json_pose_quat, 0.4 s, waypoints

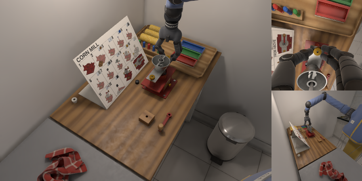R 791 -342 144, -2 -1 -100, -87 -49 2, 23, tips 0 -23 175, 15 23 177, -15 23 177. Base. Camera 221 301 873, 51 -39 -77, -60 -80 0
{"arm": {"position": [0.791, -0.342, 0.144], "rotation": [0.009, 0.862, -0.506, -0.008], "gripper": 0.023, "thumb": [0.000, -0.023, 0.175], "index": [0.015, 0.023, 0.177], "middle": [-0.015, 0.023, 0.177]}, "base": [0.000, 0.000, 0.000]}

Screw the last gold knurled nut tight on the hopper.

{"arm": {"position": [0.789, -0.341, 0.143], "rotation": [0.013, 0.968, -0.251, -0.006], "gripper": 0.011, "thumb": [0.000, -0.015, 0.173], "index": [0.015, 0.017, 0.176], "middle": [-0.015, 0.016, 0.176]}}
